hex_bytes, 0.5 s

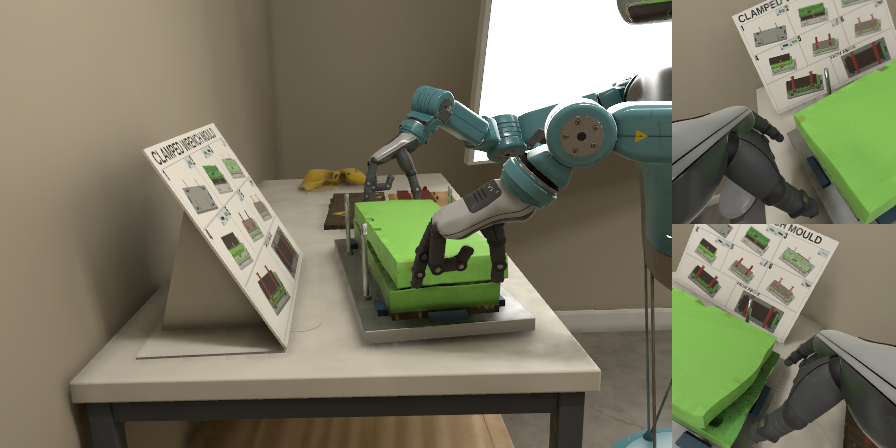R 98 241 1168, 3 94 -35, -100 0 -8, 60, tips 16 -4 125, 15 98 126, 6 44 74. L 138 245 701, -4 94 34, 100 1 9, 59, tips 16 4 125, 15 -97 126, 6 -44 75. Base. Camera 1136, -1 24 97, 100 5 0

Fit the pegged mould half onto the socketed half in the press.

800800800800800800612800800800800800800800800800814A10808800800800620800800800800800800800800800800800800
